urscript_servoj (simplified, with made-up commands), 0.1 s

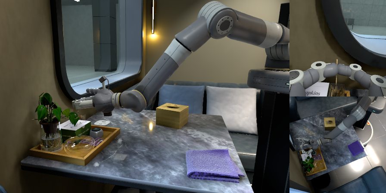R joints 5 74 -27 79 52 -53 108, 821 -434 135, 69 -71 -11, -72 -70 0, 0, tips 0 -11 157, 30 110 168, 0 6 159, -30 111 168. Torso joints 747. Camera 1035 456 354, -52 -83 -21, -85 53 1
servoj([0.0815, 1.2869, -0.4716, 1.3754, 0.9073, -0.9245, 1.8872])
rq_move(255)
set_thumb([0.000, -0.011, 0.157])
set_index([0.030, 0.110, 0.168])
set_middle([0.000, 0.006, 0.159])
set_ring([-0.030, 0.111, 0.168])
set_torso([0.747])

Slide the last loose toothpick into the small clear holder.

servoj([0.0873, 1.3316, -0.4628, 1.3441, 0.9305, -0.9524, 1.8951])
set_thumb([0.000, -0.008, 0.156])
set_middle([0.000, 0.002, 0.157])
